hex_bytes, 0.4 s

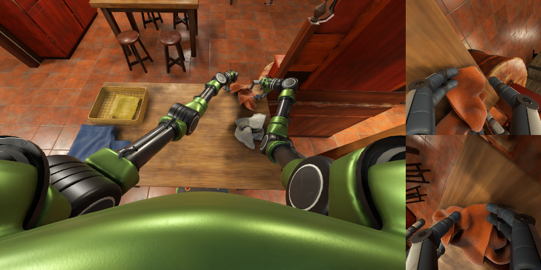R 341 706 629, -28 90 34, 58 44 -69, 46, tips 0 -32 145, 12 31 146, -12 31 146. L 200 701 691, 37 84 41, 56 -55 62, 55, tips 0 37 145, 12 -36 147, -12 -36 146. Base. Head 0 66. Camera 1537, 0 91 41, 100 0 0

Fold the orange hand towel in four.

8068048068008008009E68008008008008008008008008008B775379380080080087D800800800800800800800800800800800800800800
